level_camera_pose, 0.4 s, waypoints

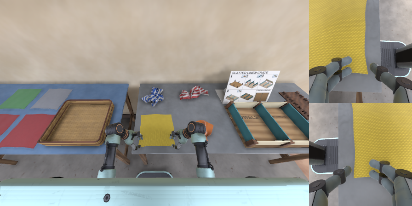R 128 730 230, -41 91 0, 0 0 100, 34, tips 0 -26 146, 12 25 147, -12 25 146. L -102 730 225, 47 88 0, 0 0 -100, 34, tips 0 27 145, 12 -25 147, -12 -25 147. Base. Head 0 52. Camera 787, 0 79 61, 100 0 0
R532683307459591500500500600034t500500500i500500500m500500500 L475682306547588500500500400034t500500500i500500500m500500500 B500500500 E500500

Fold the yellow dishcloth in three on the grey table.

R532684308459591503502497600035t500499500 L475683307547588503501503400035t500500499
